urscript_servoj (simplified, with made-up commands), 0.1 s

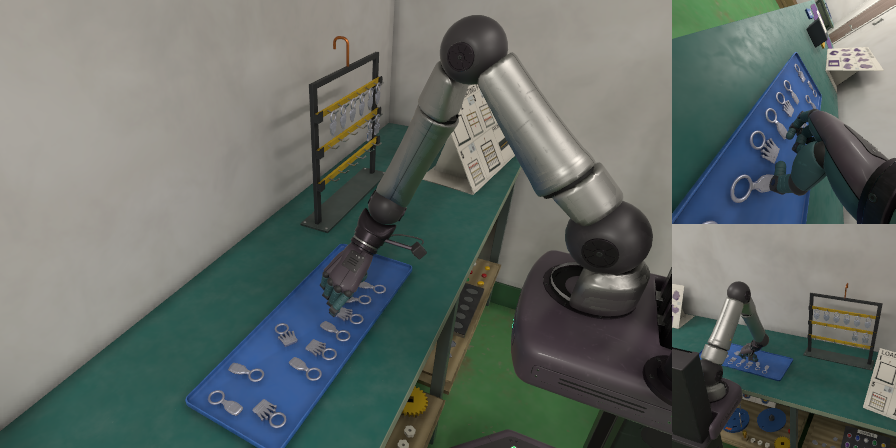R joints 8 46 -1 111 -103 -41 9, 497 49 809, 29 -1 -96, 4 100 0, 23, tips 16 21 106, 17 73 107, 7 44 74, -10 40 66, -22 39 59. Torso joints 674. Base. Camera 148 719 1496, 40 -74 -54, -89 -46 -1
servoj([0.1478, 0.7993, -0.0174, 1.9348, -1.8057, -0.7126, 0.1616])
rq_move(195)
set_thumb([0.016, 0.021, 0.106])
set_index([0.017, 0.073, 0.107])
set_middle([0.007, 0.044, 0.074])
set_ring([-0.010, 0.040, 0.066])
set_little([-0.022, 0.039, 0.059])
set_torso([0.674])
set_base([0.000, 0.000, 0.0000])

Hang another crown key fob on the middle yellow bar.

servoj([0.1543, 0.8395, -0.0113, 1.9185, -1.7916, -0.7071, 0.1275])
rq_move(196)
set_thumb([0.016, 0.020, 0.106])
set_little([-0.021, 0.039, 0.059])
